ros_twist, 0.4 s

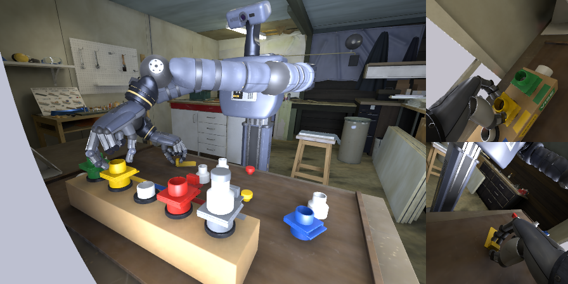R 434 -141 30, -15 21 -97, -54 80 26, 16, tips 15 29 124, 23 61 126, 7 61 126, -10 40 66, -22 39 59. L 731 -57 151, 2 0 -100, -94 33 -2, 37, tips 15 -20 124, 24 -73 125, 6 -72 125, -10 -43 56, -22 -42 51. Base. Camera 972 344 321, -82 -49 -29, -51 86 0

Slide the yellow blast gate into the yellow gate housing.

right_twist: {linear: {x: 0.000, y: 0.000, z: -0.001}, angular: {x: 0.00, y: 0.00, z: 0.00}}
right_gripper: {position: 0.000}
right_thumb: {thumb_x: -0.002, thumb_y: 0.003, thumb_z: 0.000}
right_index: {index_x: 0.000, index_y: -0.017, index_z: -0.002}
right_middle: {middle_x: 0.000, middle_y: -0.014, middle_z: -0.002}
right_ring: {ring_x: 0.000, ring_y: 0.000, ring_z: 0.000}
right_little: {little_x: 0.000, little_y: 0.000, little_z: 0.000}
left_twist: {linear: {x: -0.079, y: 0.110, z: 0.085}, angular: {x: 0.00, y: -0.01, z: -0.42}}
left_gripper: {position: 0.057}
left_thumb: {thumb_x: 0.000, thumb_y: 0.012, thumb_z: 0.000}
left_index: {index_x: -0.002, index_y: -0.014, index_z: 0.000}
left_middle: {middle_x: 0.000, middle_y: -0.013, middle_z: 0.000}
left_ring: {ring_x: 0.002, ring_y: 0.002, ring_z: 0.016}
left_little: {little_x: 0.001, little_y: 0.003, little_z: 0.017}
cmd_vel: {linear: {x: 0.000, y: 0.000}, angular: {z: 0.000}}
